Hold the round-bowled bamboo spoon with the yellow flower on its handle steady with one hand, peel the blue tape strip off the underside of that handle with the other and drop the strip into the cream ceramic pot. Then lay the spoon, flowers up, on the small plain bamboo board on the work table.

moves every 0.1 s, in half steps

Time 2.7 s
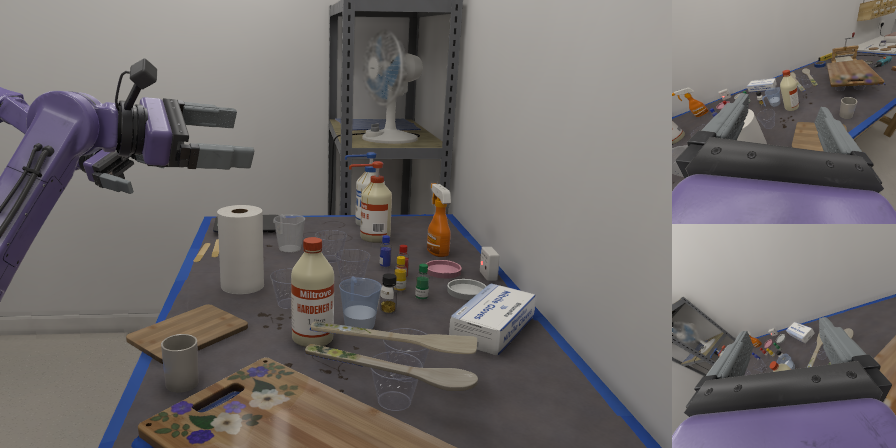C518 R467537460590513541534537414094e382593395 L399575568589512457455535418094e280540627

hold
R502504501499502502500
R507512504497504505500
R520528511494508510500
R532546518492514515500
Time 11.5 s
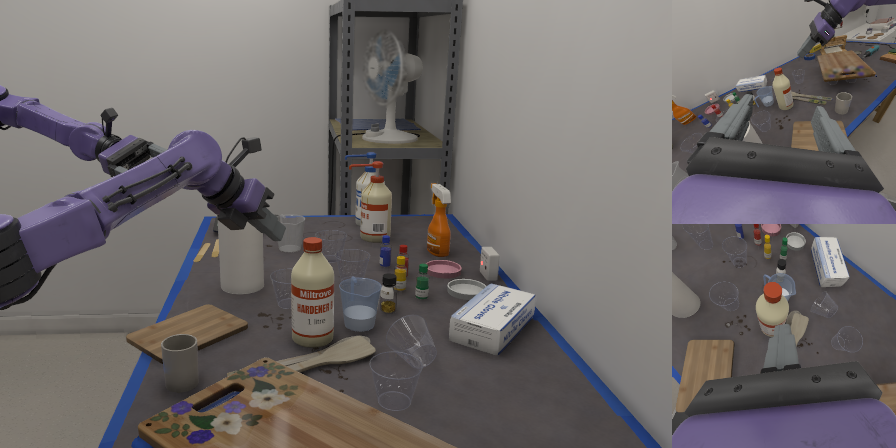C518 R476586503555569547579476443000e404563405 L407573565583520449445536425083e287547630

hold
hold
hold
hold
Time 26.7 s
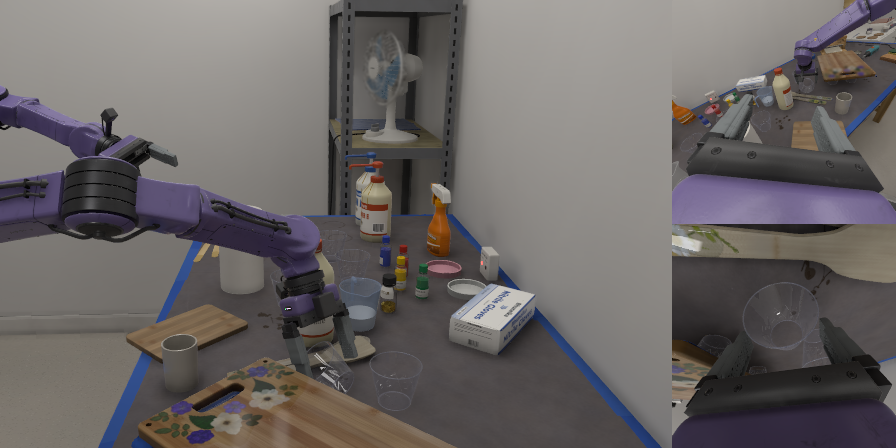C518 R498637476529591471571500570094e424554442 L407573565583520449445536425083e287547630

R507522494
R503512497
R501506498
hold
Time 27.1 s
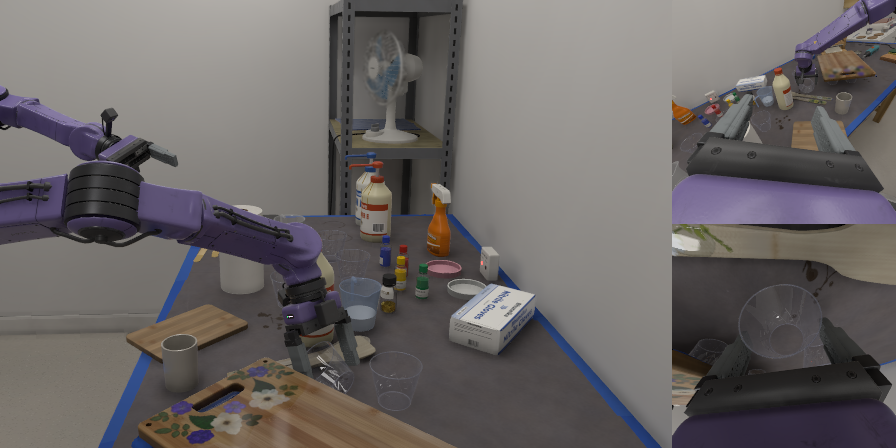C518 R499640475529591471571500570094e424555442 L407573565583520449445536425083e287547630

hold
R500500500500500500497
hold
R500500500
R500500500500500500497
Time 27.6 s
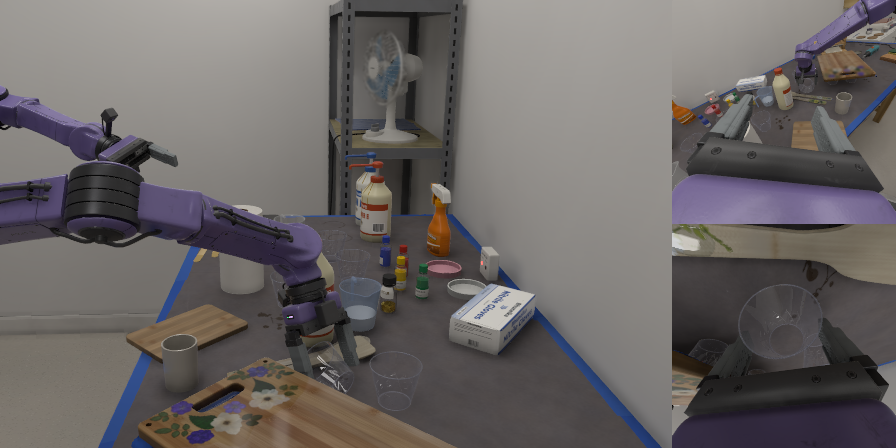C518 R499640475529591471571500570091e424555442 L407573565583520449445536425083e287547630

hold
R500500500500500500497
hold
R500500500500500500497
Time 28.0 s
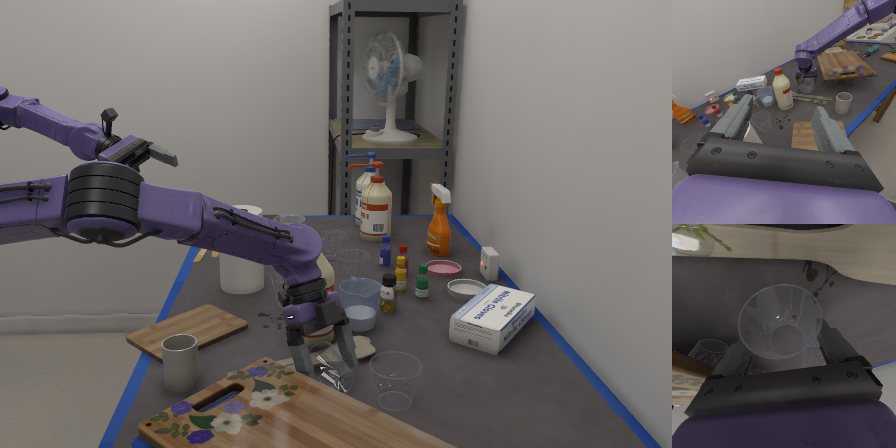C518 R499640475529591471571500570085e424555442 L407573565583520449445536425083e287547630

hold
R500500500500500500497
hold
R500500500500500500497
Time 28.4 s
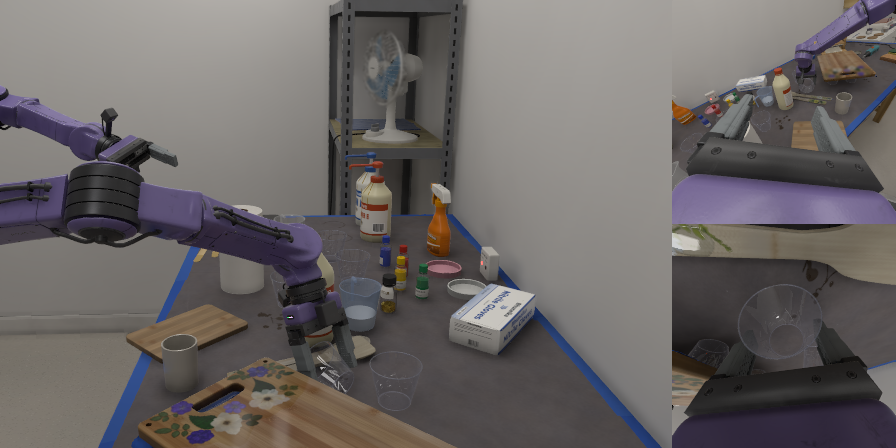C518 R499640475529591471571500570079e424556442 L407573565583520449445536425083e287547630

hold
R500500500500500500497
hold
R500500500500500500497
hold
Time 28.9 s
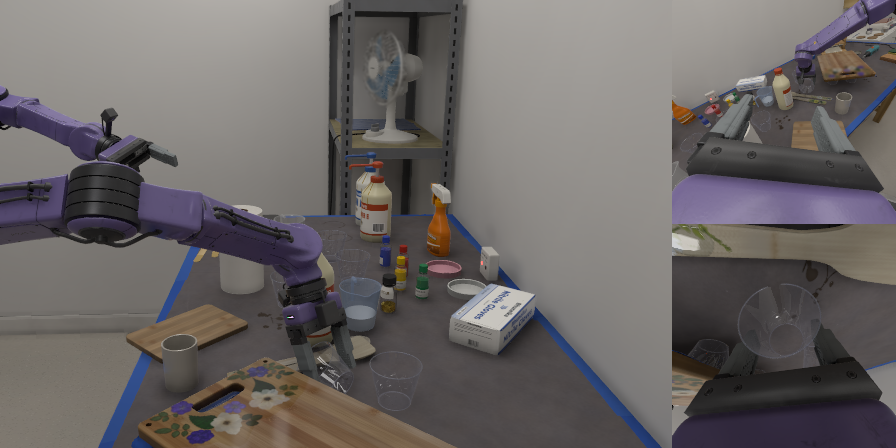C518 R499640475529591471571500570072e424556442 L407573565583520449445536425083e287547630

hold
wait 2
R500490500502502499500
R500478500504504499500
R498456501507510496500
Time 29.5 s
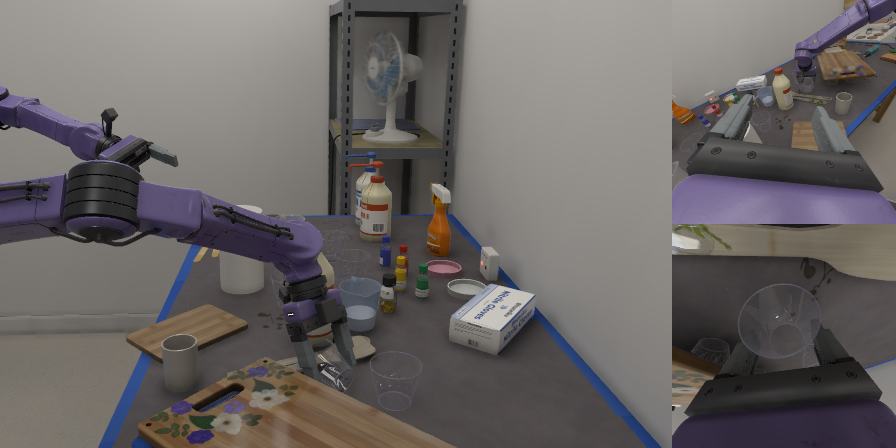C518 R499638475529591472572499569072e424555442 L407573565583520449445536425083e287547630

R499438502513516494500
R501426504519522493500
R506424507523526493500
R509436510525530493500
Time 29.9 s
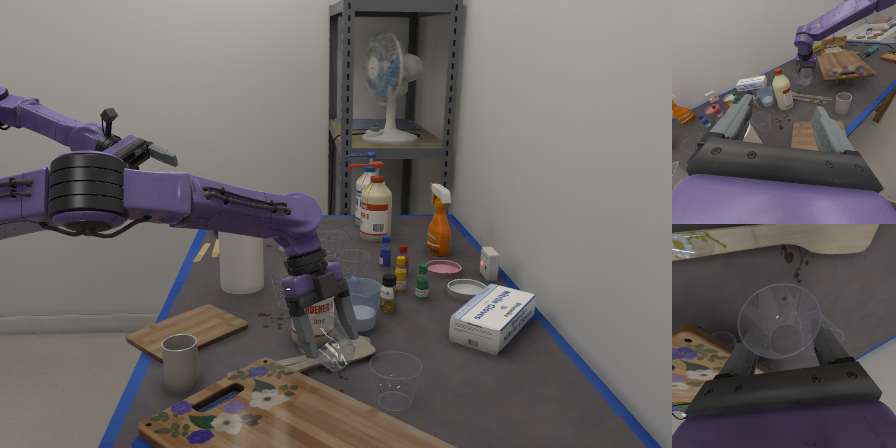C518 R500625476529593478581488558072e422551437 L407573565583520449445536425083e287548630

R514452513526532490500
R517470516528534490500
R521482517528534490500
R522492519528534490500
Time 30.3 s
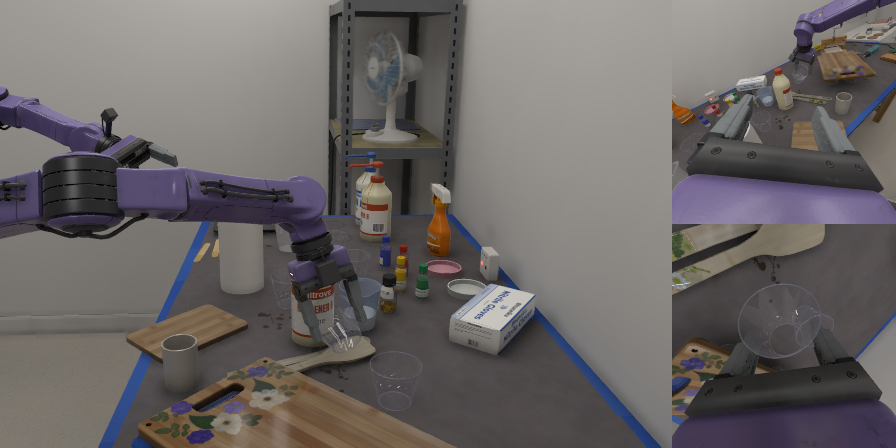C518 R503620479531594488590475537072e421551435 L407573565583520449445536425083e287548630

R524498518528532490500
R524502520528532490500
R524502520530534489500
R524502520530534487500
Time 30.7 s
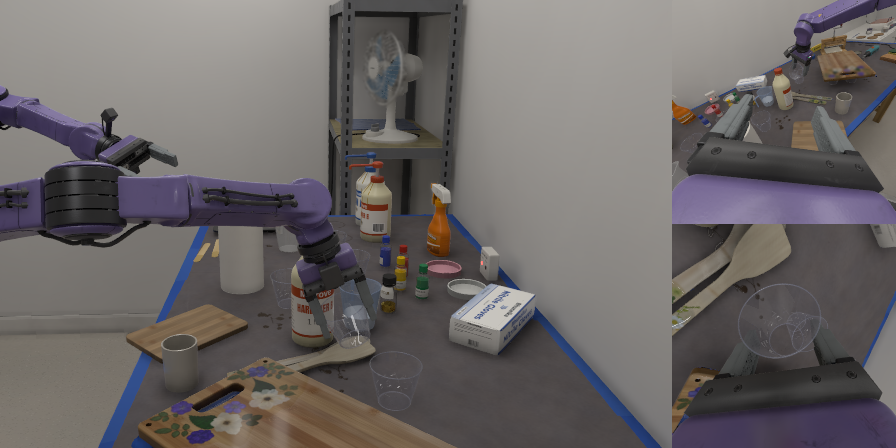C518 R507620483536593498593465512072e421553434 L407573565583520449445536425083e287547630

R526502520530534487500
R526502520530534489500
R526502520528534490500
R524502518528534490500
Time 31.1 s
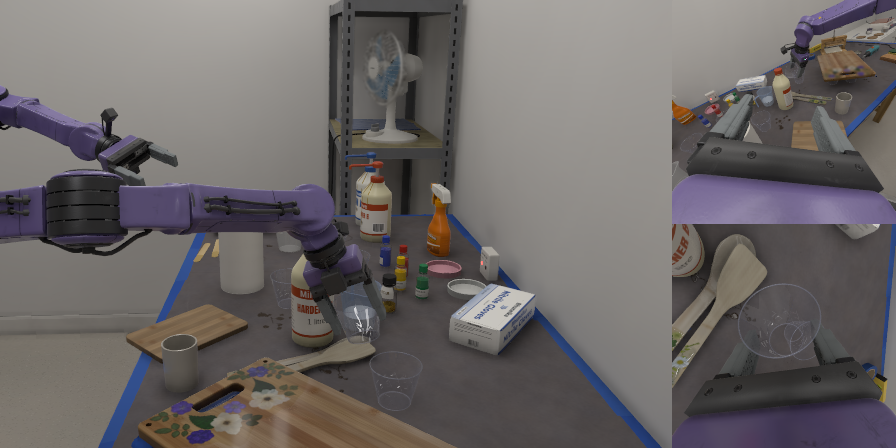C518 R511620486541591506591460489072e422555434 L407573565583520449445536425083e287547630

R524500518528532488500
R526500518530532487500
R526500518530534487500
R526502518530534489500
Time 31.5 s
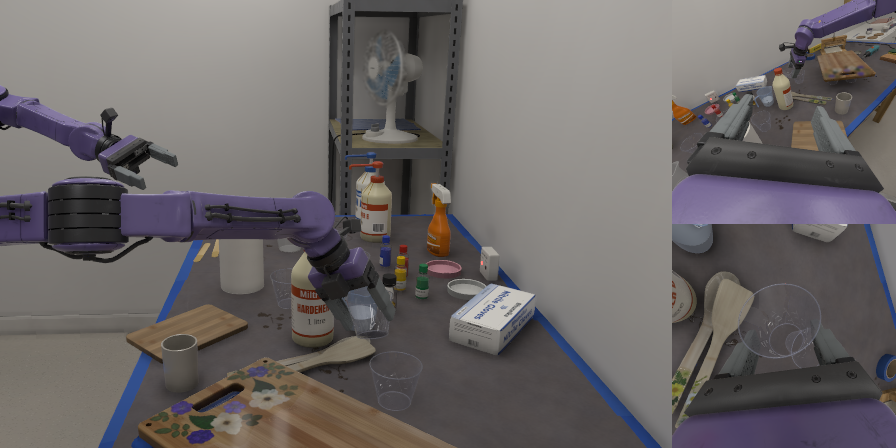C518 R516621489550586513582458460072e422558434 L407573565583520449445536425083e287547630

R526502518530534489500
R526500518528534490500
R526500518528534490500
R526498518530534489500
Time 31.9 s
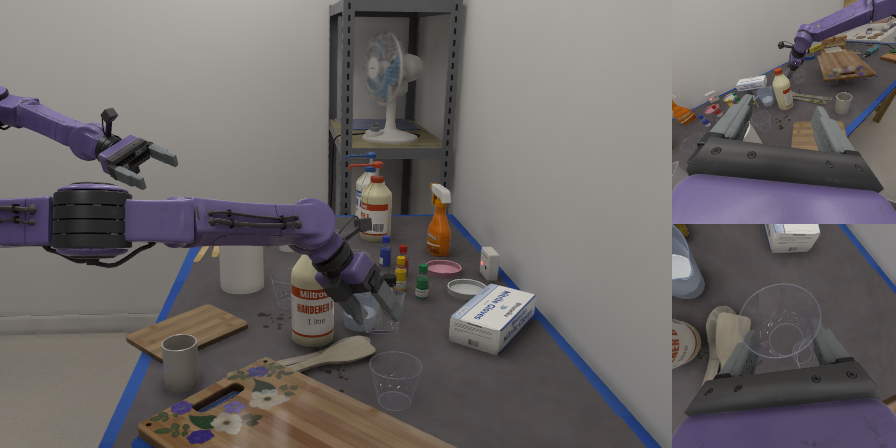C518 R520621492557581516570462440072e423560435 L407573565583520449445536425083e287547630

R525502516530534487500
R525500516530534487500
R525502516528534490500e505518511
R525500516528534490500
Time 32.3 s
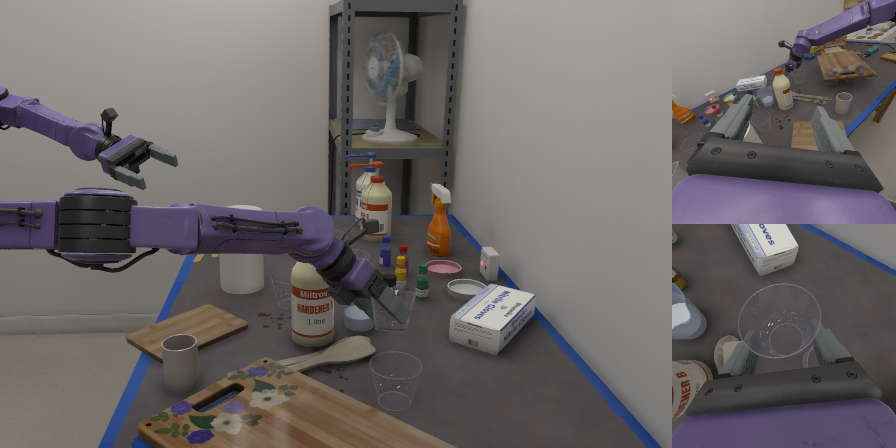C518 R525621495566573517553471421072e424562436 L407573565583520449445536425083e287547630

R525504516528534490500
R525508514530532487500
R524516512530532487500
R520530511528532490500
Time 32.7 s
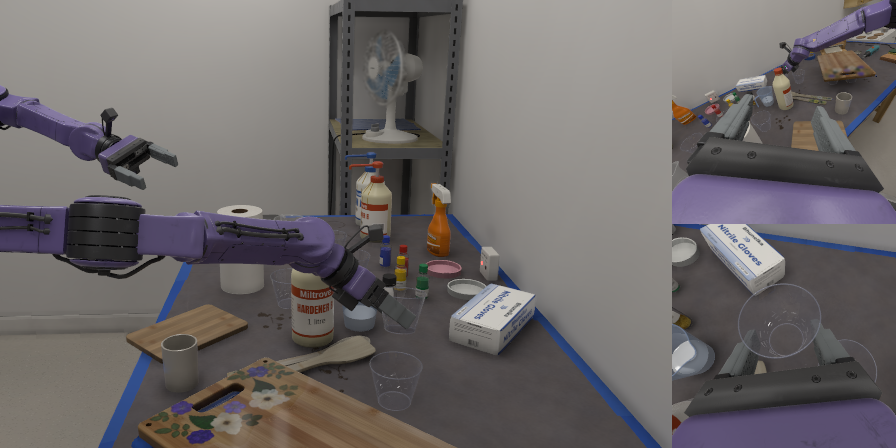C518 R530623498574565515532485406072e425565439 L407573565583520449445536425083e287547630

R517544510526532490500
R512558507523528491500
R507566502519522493500
R504556499513516494500
